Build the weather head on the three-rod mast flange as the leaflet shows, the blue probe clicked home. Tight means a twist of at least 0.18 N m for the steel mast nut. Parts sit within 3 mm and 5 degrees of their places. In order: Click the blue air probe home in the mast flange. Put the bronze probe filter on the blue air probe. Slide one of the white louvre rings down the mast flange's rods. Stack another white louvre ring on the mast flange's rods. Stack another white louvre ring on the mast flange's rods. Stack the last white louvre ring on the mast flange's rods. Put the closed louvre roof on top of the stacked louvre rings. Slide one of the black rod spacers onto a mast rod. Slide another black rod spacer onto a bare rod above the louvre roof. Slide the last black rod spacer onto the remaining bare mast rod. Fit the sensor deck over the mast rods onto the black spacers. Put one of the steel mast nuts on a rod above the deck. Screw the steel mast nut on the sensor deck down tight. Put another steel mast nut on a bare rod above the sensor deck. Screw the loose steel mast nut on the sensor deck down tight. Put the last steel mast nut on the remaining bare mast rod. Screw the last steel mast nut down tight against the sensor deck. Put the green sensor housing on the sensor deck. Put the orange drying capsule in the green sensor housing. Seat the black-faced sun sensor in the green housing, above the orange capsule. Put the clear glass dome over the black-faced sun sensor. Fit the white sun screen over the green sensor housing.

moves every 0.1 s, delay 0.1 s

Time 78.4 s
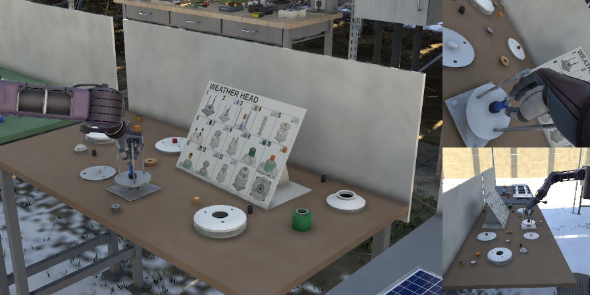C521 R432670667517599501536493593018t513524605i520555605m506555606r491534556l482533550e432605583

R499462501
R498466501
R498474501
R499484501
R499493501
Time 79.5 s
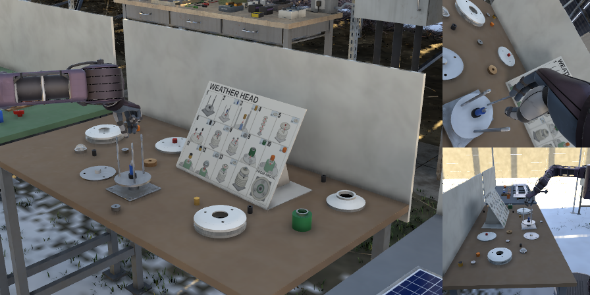C521 R432651667517599501536493593019t512524605i520556606m506554605r491534556l482533550e433592582

Rt500471500i495529499m499483467
Rt500472498i495525497m501490468
Ri495514496m501496477
Rm500499490
Rm500499495
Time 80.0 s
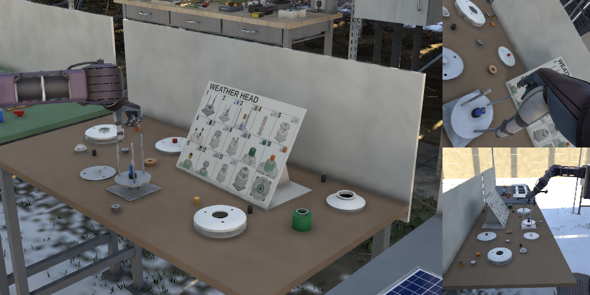C521 R432651667517599501536493593057t512491604i514586605m505536567r491534556l482533550e433592582

Ri500503499m500501497
hold
Rt500503501i500499500
R504498498500501500500t500517502i500488501
R511496495500503500500
R522504490500505499500i500491500
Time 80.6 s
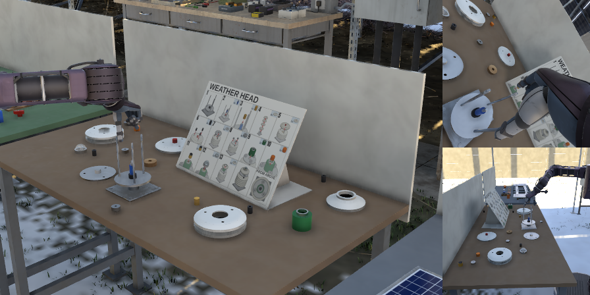C521 R433651667517599501536493593058t512491603i513585605m505537563r491534556l482533550e433591581

R532517484500508499500t500509499i500492499e502509486
R537525481501509500500t500511499i500490499e501512485
R538527481501509500500t500512500i500490500
R539527481501509500500t500503500i500495500
R539527481500510500500t501514498i501486498m500500498r500500499l500500499
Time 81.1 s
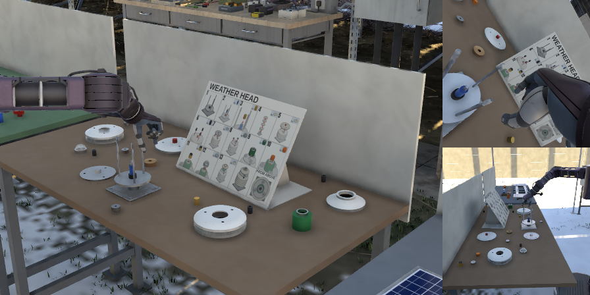C521 R448658659517599500547492588028t512512604i513567605m505537563r491534556l482533550e434596574

R539528480500510500500t500502500i500495500m500500499r501500500l500499500
R538527481501510500500t500503500
R538527481501510499500t501512497i501488497r500500499l501500499e498515502
R537526481500509499500t500499500i500501500m500500501r500499500l501500500
R530525485500507499500
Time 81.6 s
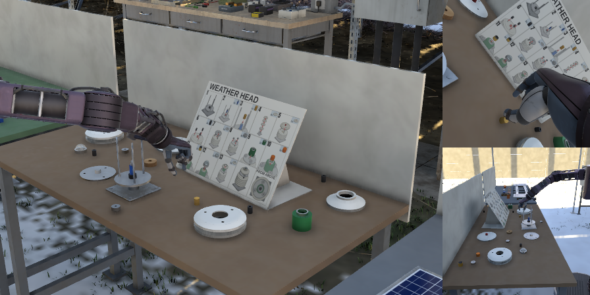C521 R472675648516599497563492577013t513521604i513557605m505537561r492534555l482533550e433605572

R520523491500505500500i499508502r500500501l500500501
R510515495
R502506499500501499500
hold
hold
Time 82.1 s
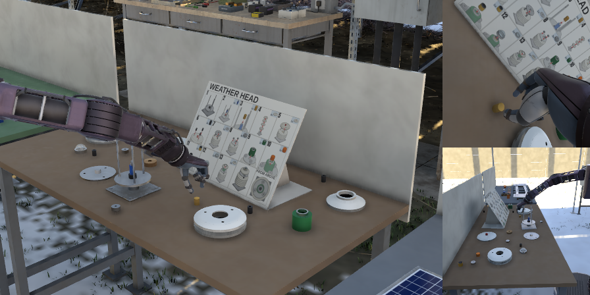C521 R482684643516599496569492572016t513519604i513560606m505537562r492534556l482533550e432611575

hold
hold
R499509500
R499519499
R499521500
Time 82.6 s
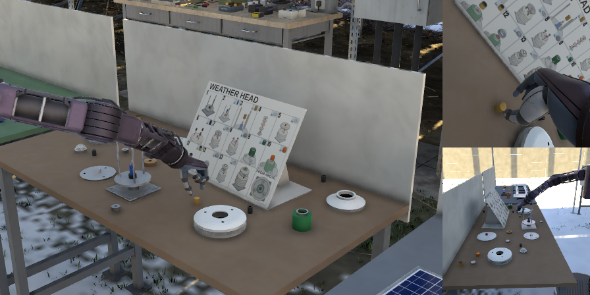C521 R481687643516599496569492572017t513519604i513560606m505537562r492534556l482533550e432612575

R499518500
R499510500501500500500
R499503500
hold
hold
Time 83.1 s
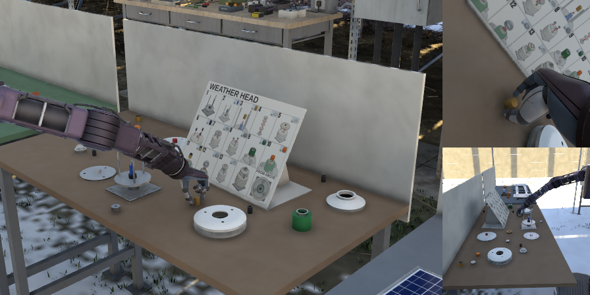C521 R482693643516599497569491572017t513519604i513560606m505537562r492534556l482533550e430617577

Rt500504501i500494500
hold
Rt500505500i500494500
Rt500506500i500493500
Rt500506500i500494500
Rt500505500i501493500
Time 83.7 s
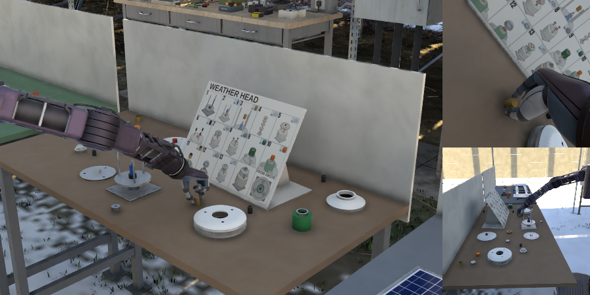C521 R482693643516599497569491572008t513524605i513553606m505537562r492534556l482533550e430617578

Rt500503499i501496499
Rt500507498i501491497m500500498r500500498l500500498
R499496500t500508497i501491496m500500497
R499491500t500511497i501490497r500500497l501500498
R499486500t501511497m500500497l501500498
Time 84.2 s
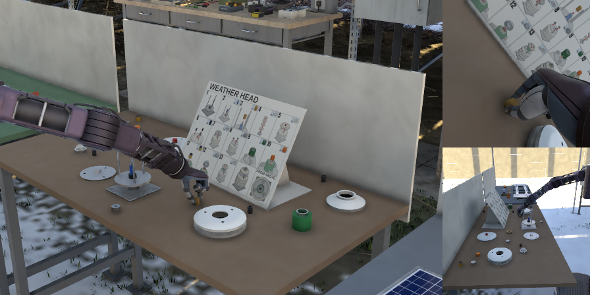C521 R482693643516599497569491572005t513526605i513549606m505537561r492534555l482533549e430617577

R498485501t501510498m500500497r500500498
R498488501r500500498l500500498
hold
Rm500500497r500500498l500500498
hold
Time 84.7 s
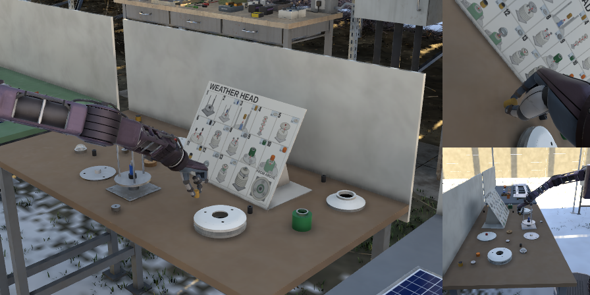C521 R482687643516599497569491572004t513526605i513549606m505537557r492534552l482533546e431614575

Rr500500498l500501498
R494495503
R486488507499498500500e503490498
R475479513499496500500
R466471517499494500500m500500499r500501499l500501499
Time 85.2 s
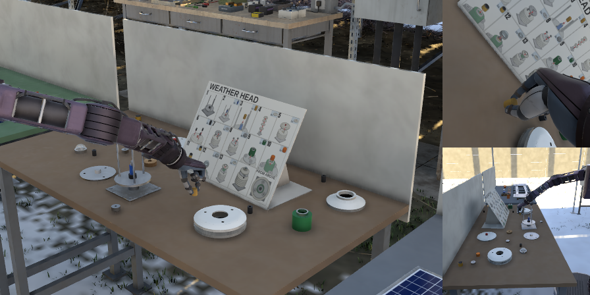C521 R479685644516599497568491572004t513526605i513549606m505537555r492534549l482534544e432612575

R461466520500493501500
R459466521500493501500
R459465522500493501500e503478505
R459465522499493501500r499501499
R459466521499493501500
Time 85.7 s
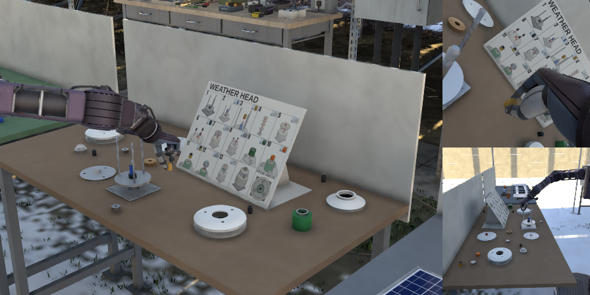C521 R462670653516599498561492579004t513526605i513549606m505537554r492534549l482535543e434602573

R458465522499493500500
R458468521499493500500
R457472522500492501500
R465492518500493501500
R479521511
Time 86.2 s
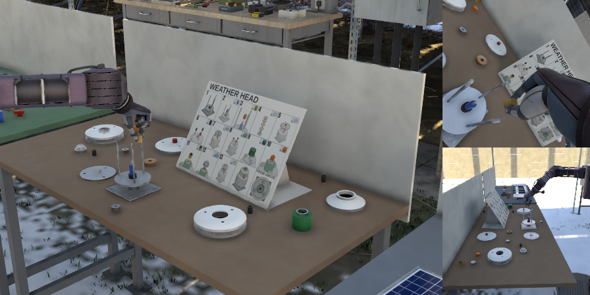C521 R438652665515599499548493587004t513526605i513549606m505537554r491535548l482535543e434593581

R491540505e498523510
R497541502
R499529500
R498513500
hold
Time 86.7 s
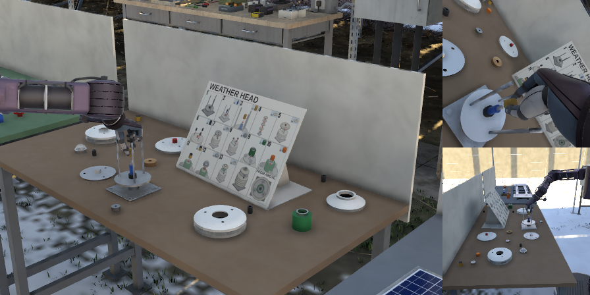C521 R433667668515599500546494589004t513526605i513549606m505537554r491535548l482535543e432603585

hold
hold
R500502500
R501504500
R500507500
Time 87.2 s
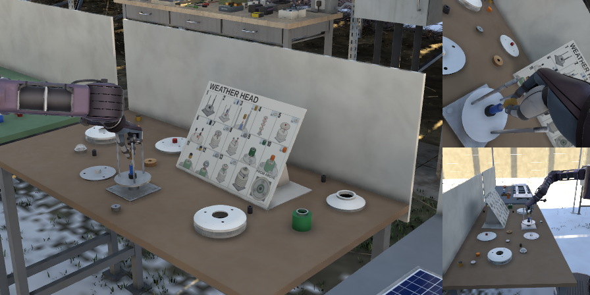C521 R433668668515599500546494589004t513526605i513549606m505537554r491535548l482535543e432604585

R499508500
hold
hold
R499500501
hold
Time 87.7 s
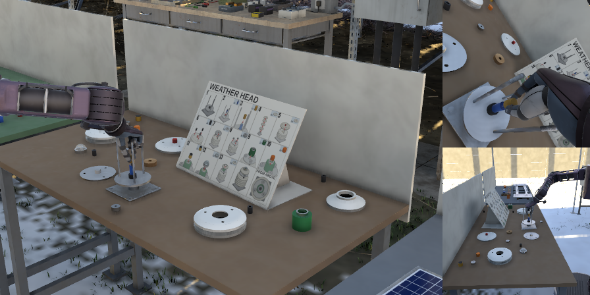C521 R433671668515599500546493589004t513526605i513549606m505537554r491535548l482535543e432606585

hold
R498504501
R498508501
hold
hold
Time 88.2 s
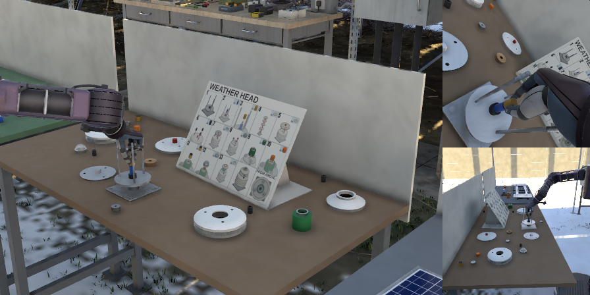C521 R433673668515599500546494589004t513526605i513549606m505537554r491535548l482535543e432607586

R499500500
hold
Rt500507498i501493498
Rt500502499i500498499
Rt500499500i500501500
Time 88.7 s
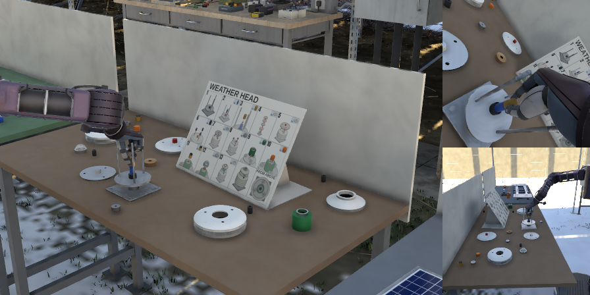C521 R433673668515599500546493589005t513526605i513549606m505537554r491535548l482535543e432607586

Rt500497500i500503500
Rt500495500i499505500
Rt500492499i499509499m500499504r500498502l500500502
Rt500496499i500507499m500500504r500499505l500499503
Rt500499500i500504500m500500503
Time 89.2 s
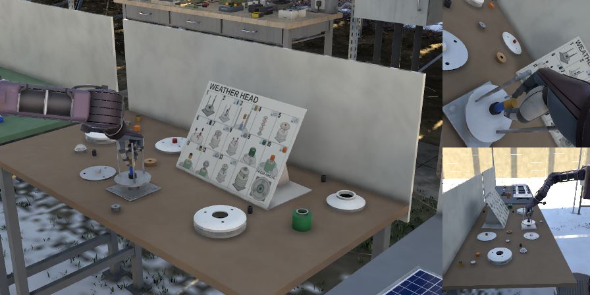C521 R433673668515599500546493589012t513521605i513555606m505537554r491535548l482535544e432607586

Rt500502500m500500502r500500503l501498503
Ri500499500m500500502r500499502l501499503
R498497501r500500502l501499503
R498489501m500500502
R499479500m500500502r500500502e502484500
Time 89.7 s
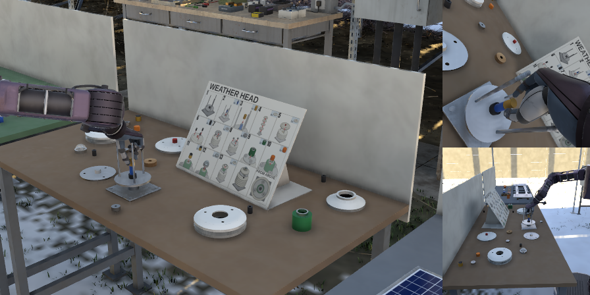C521 R433673668515599500546493589014t513521605i513558605m505537559r491533554l482533548e432607586

R499466500l500500501e503475499
R498457501m500500502r500500501e503470498
R498459501e502472498
R499468501
R499483500m500500501
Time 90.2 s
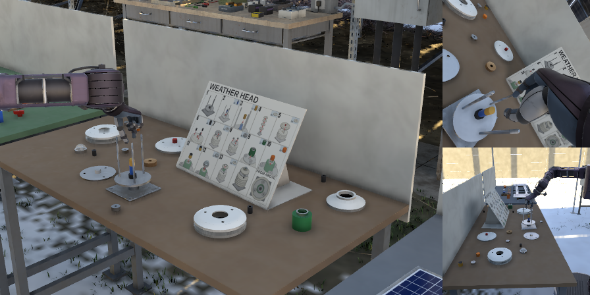C521 R433656668515599500546493589014t513521605i513558605m505536561r491534556l482533550e433595584

hold
hold
R499499501
R500499500t500494500i500506500
R506496492500501500500t500482500i500518500
R513495482500503501500t500480500i500520500
